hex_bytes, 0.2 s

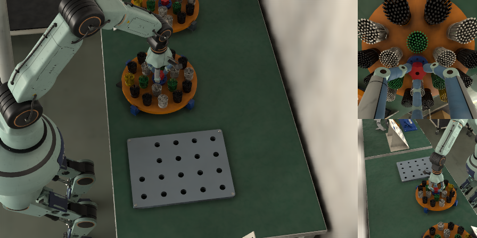R -33 1561 1180, 0 100 1, -92 1 -38, 28, tips 0 -22 146, 18 12 145, -20 11 146. Base. Camera 1649, 2 85 53, 100 -3 0

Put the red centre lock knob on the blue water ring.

8008008008037FD81CE8180082D7E07D37E67BF83A7E77C0800800800
